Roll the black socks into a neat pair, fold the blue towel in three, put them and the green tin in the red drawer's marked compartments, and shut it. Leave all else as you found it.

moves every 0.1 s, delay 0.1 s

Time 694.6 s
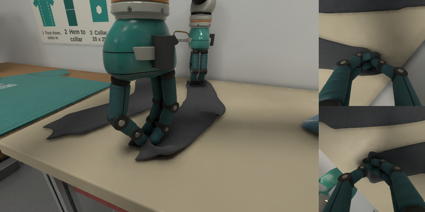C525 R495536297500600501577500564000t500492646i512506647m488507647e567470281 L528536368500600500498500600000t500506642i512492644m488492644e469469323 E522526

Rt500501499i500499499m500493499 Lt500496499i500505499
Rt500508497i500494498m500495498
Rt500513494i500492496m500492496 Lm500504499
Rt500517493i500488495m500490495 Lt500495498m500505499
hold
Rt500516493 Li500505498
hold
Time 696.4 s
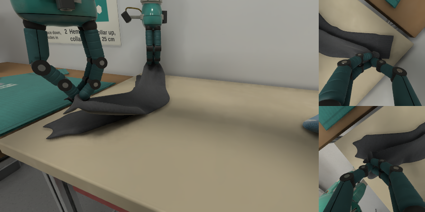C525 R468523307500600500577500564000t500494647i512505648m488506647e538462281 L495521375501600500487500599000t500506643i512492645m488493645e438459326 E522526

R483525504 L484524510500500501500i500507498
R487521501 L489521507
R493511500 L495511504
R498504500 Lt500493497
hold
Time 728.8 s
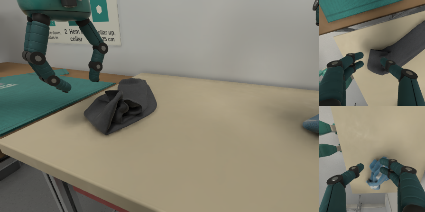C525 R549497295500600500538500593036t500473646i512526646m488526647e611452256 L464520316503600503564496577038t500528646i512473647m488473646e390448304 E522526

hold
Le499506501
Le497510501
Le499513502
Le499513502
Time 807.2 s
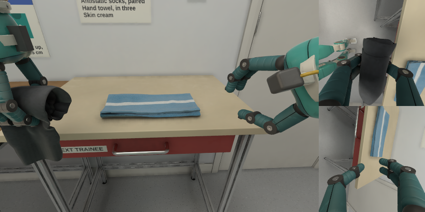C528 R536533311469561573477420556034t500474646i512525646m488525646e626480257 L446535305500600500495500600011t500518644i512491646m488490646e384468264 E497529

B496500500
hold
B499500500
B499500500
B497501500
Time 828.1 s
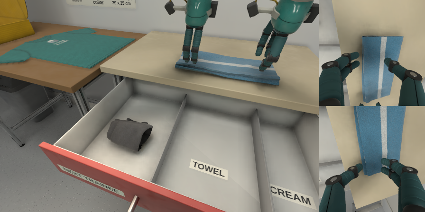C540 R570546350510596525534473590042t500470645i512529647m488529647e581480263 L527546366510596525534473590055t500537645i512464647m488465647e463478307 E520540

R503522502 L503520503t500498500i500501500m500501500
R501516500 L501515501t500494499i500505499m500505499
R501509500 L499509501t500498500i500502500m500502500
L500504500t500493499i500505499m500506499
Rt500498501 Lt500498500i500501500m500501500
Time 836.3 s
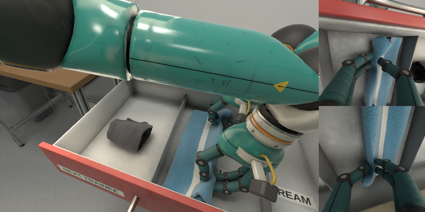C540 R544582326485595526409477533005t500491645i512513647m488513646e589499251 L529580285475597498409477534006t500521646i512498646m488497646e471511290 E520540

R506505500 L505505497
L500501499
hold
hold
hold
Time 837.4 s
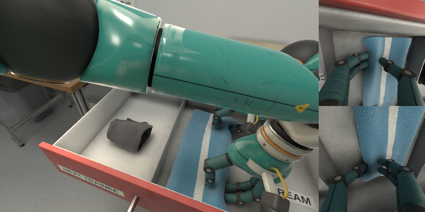C540 R548586326484595527409475533033t500475646i512525647m488525646e591501249 L533584284474597499409476533032t500528646i512481647m488478647e475511286 E520540

Rt500495500i500507500m500505500 Lt500504500i500489500m500492500
Ri500501500 Lm500498500
R500500500500501500500i500498500
hold
Li500501500
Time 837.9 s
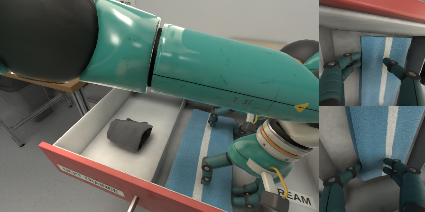C540 R548586326484595527409475534051t500466646i512534647m488533647e591501249 L532584284474597499409476533051t500535646i512466647m488467647e475511287 E520540

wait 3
R500499500499500499500 L500499500t500499500
R502494499498500495500 L502494499498500495500
R504487499497500491500 L504487499496500491500
R504478499496500490500 L504479499496500490500
R503471498496500491500 L503472499497500491500
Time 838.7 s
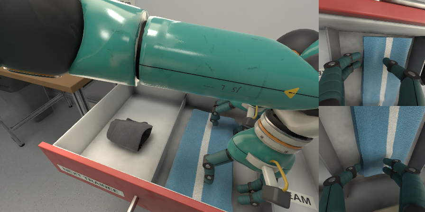C540 R549583325491596525408482534051t500466646i512534647m488533647e590499251 L533581283480598496408483534050t500534646i512467647m488467647e471511289 E520540

R502465496497500493500 L500467502498500493500
R500464495498501495500 L497466505498502495500
R499470495496507498500e503480505 L495471508499508496500
R498477495495513501500 L492477510500514497500
R497479494495517502500 L489479513500517498500
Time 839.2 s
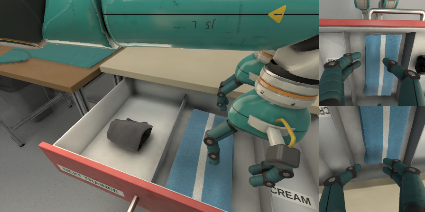C540 R550565323503598518409495542051t500466646i512534647m488533647e592488255 L533564285493600494409496542050t500534646i512467647m488467647e463506296 E520540

R497478493494518503500 L488479515501517498500
R497477493494517503500 L487479516501518498500
R497478492494517502500 L486479516501518498500
R497478491495518502500 L486479517501517497500
R498478491495518503500 L485479517501517497500
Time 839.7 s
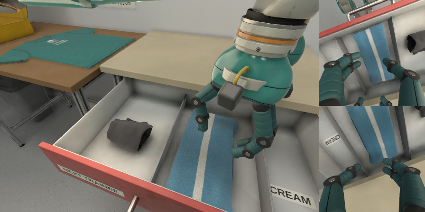C540 R548553319503600508428496569051t500466646i512534647m488533647e592483256 L526552294496600498428499569050t500534646i512467647m488467647e455499303 E520540

R500479490495517503500 L484481517501518497500
R502480490495517502500 L481482518501518498500
R503482490496517501500 L473482522501517501500
R503485490498517501500e509490496 L465482526501517503500
R505486490500517501500 L459484527501517504500
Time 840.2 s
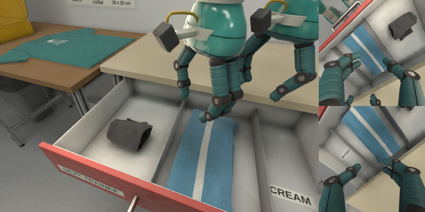C540 R549543314500600500452500588051t500466646i512534647m488533647e595478255 L516543303499600501451499587050t500534646i512467647m488467647e442490308 E520540

R506487490500517500500 L457485527501517504500
R507487489499517500500 L457486527501517505500
R507488489499517500500 L457487527501517505500
R509489489500517500500 L456487527502517504500
R509489489500517500500 L456487526502517504500
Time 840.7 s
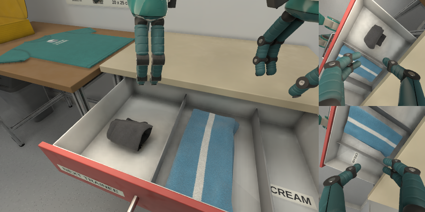C540 R552535307500600500485500599051t500466646i512534647m488533647e601474251 L491534319492600505485493599050t500534646i512467647m488467647e423481310 E520540

R509489489499517500500 L457488526501517504500
R509489489499517500500 L457487527501517504500
R508489488500517500500 L456487528502516505500
R508488488500517500500 L456487527502516505500
R509488489499517500500 L456487527501517504500
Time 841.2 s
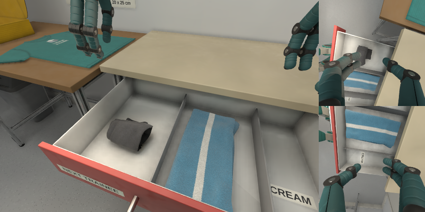C540 R557530302500600501514499599051t500466646i512534647m488533647e607472246 L469528333487599511514491599050t500534646i512467647m488467647e405472305 E520540

R508490490499515500500 L460488524501516504500
R505494494500509500500 L477493514501509502500
L493498504501503501500
hold
hold
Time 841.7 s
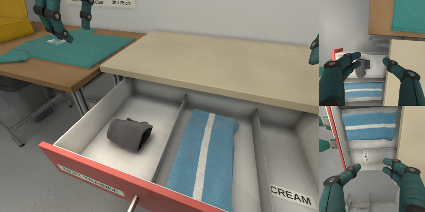C540 R560525298500600500535500594051t500466646i512534647m488533647e610470242 L454523342485598516535490593050t500534646i512467647m488467647e395466301 E520540

L512515489499500497500t500499500
L524529478498500494500t500495499i500503499m500503499
L529535473498501494500t500498500i500502500m500502500
R500500500 L529534473499501493500t500496499i500504499m500504499
L529535472499501493500t500501500i500500501m500501500
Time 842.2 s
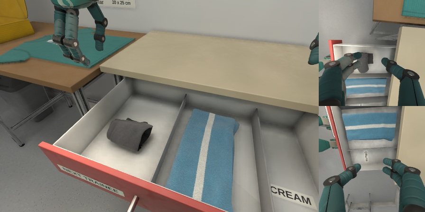C540 R560525298500600500535500594051t500466646i512534647m488533647e610470242 L464535333492599514535489593045t500531645i512469646m488469646e397472301 E520540

L528535473498501493500
L524538476499501493500
L519541480500500494500
L511543485502500496500
L505543489504500497500
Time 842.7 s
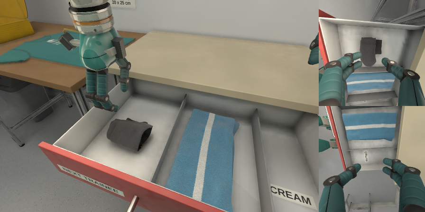C540 R560525298500600500535500594051t500466646i512534647m488533647e610470242 L477555321504599513534487593046t500532645i512469647m488470646e401486301 E520540

L501543492506500497500e499521491
L499543494506500498500
L498543495506501498500
L498542495505501498500
L499532498
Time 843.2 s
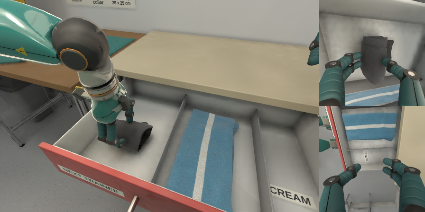C540 R560526298500600500535500594051t500466646i512534647m488533647e610470242 L477577317508597521534477591046t500532645i512469647m488470646e401499296 E520540

L499522499
L499512500
hold
Lt500499501i500499500
hold
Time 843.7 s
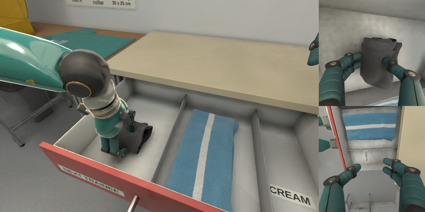C540 R560526298500600500535500594051t500466646i512534647m488533647e610470243 L477586317509597524534474590046t500533645i512470646m488470646e402505294 E520540

Lm500499501
Lt500495500i500504500m500504500
Lm500504501
Lt500498500
Lt500501500i500504500m500504500
Li500504500m500505500
Li500504500m500505500
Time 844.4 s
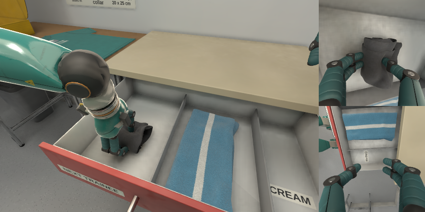C540 R560526298500600500535500594051t500466646i512534647m488533647e610470243 L477586317509596525534474590042t500533645i512474646m488474646e402505294 E520540

Li500504500m500505500
Li500504500m500505500
Li500505500m500505500
Li500505500m500505500
Lt500500501i500505500m500505500
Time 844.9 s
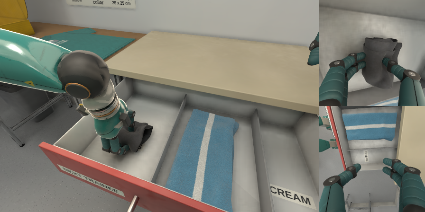C540 R560526298500600500535500594051t500466646i512534647m488533647e610470242 L477587317509596525534473590037t500533645i512478647m488480647e402505293 E520540

Li500505500m500506500
Li500505500m500506500
Li500505500m500506500
Lt500499500i500505500m500506500
Li500506500m500507499
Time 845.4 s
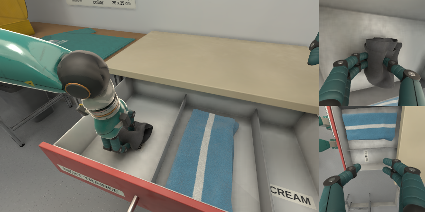C540 R560526298500600500535500594051t500466646i512534647m488533647e610470242 L477587317509596525534473590032t500534646i512484647m488486647e402505293 E520540

Li500506500m500507499
Li500506500m500507499
Lt500499500i500506499m500507499
Li500507499m500507499
Lt500499500i500507499m500507499
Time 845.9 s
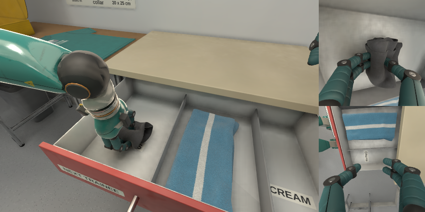C540 R560526298500600500535500594051t500466646i512534647m488533647e610470242 L477587317509596525534473590027t500536646i512490647m488492647e402505293 E520540

Lt500499500m500507499
Lt500499500i500506499
Lt500499500i500506499
Lt500497500i500502499
Lt500492499i500505497m500506497
Lt500487498i500507496m500509495
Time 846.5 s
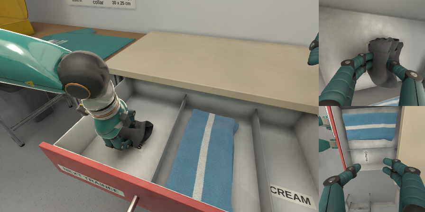C540 R560526298500600500535500594051t500466646i512534647m488533647e610470242 L477587317509596525534474590025t500539645i512496647m488497647e402505293 E520540

Lt500485498i500508496m500510495
hold
hold
Li500506498
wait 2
L499502499498500501500t500487498m500508497
L500497502493499503500i500506497
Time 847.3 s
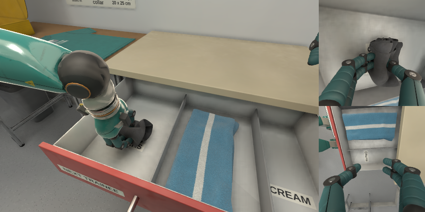C540 R560526298500600500535500594051t500466646i512534647m488533647e610470242 L477587317509596525534473590019t500535645i512499645m488500645e402505293 E520540

L501491505487499505500
L503488508484500506500
L504487510484500506500i500507497m500508496
L505489513485500505500t500488498m500509496
L506491517485500505500
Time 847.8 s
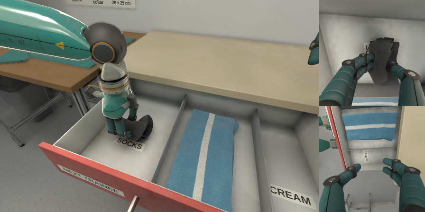C540 R560526298500600500535500594051t500466646i512534647m488533647e610470242 L478581321500600502535498594016t500533645i512499645m488500646e408501299 E520540

L507495520485500506500
L509499522486500506500t500488498i500508497
L510505524487500505500t500488497
L509508524489500504500
L504506515493500502500t500488497
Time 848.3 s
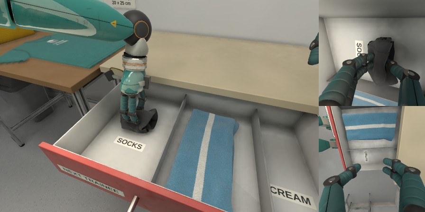C540 R560526298500600500535500594051t500466646i512534647m488533647e610470242 L482580330492597478534523591016t500532645i512499646m488500647e427500304 E520540

L500502505498499501500i500509496
hold
hold
hold
hold
Lt500489498i500505497m500506497
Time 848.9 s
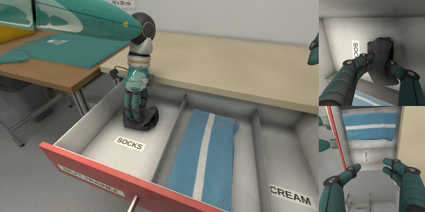C540 R560526298500600500535500594051t500466646i512534647m488533647e610470242 L483582334490596472533530590015t500532645i512499647m488500647e435501304 E520540

Lt500494499i500490500m500490500
L500501500t500501500i500480500m500477500
Lt500503500i500476499m500472499
Li500473499m500473499
Lt500503501i500479499m500482499
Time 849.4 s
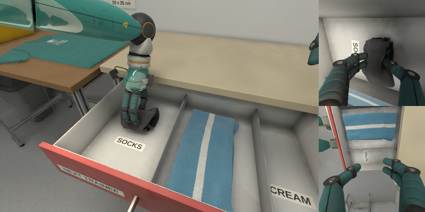C540 R560526298500600500535500594051t500466646i512534647m488533647e610470242 L483582334490596472533529590033t500532645i512483647m488482647e435501304 E520540

Lt500502501i500490500m500493500
Li500499500
Lt500499500i500501500
Lt500494499i500504500m500504500
Lt500489498i500507500m500507499
Lt500490498m500507499
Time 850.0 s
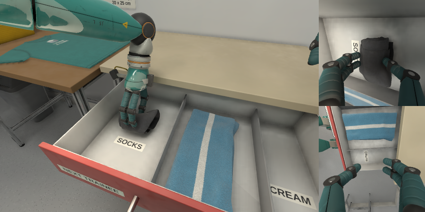C540 R560526298500600500535500594051t500466646i512534647m488533647e610470242 L483582334490596472533530590048t500532645i512467646m488467647e435501304 E520540

L500500500t500494499
L500498501501500500500i500503500m500504500
L501492503504500499500
L501483504508500497500t500500501m500501500
L500475502511500496500
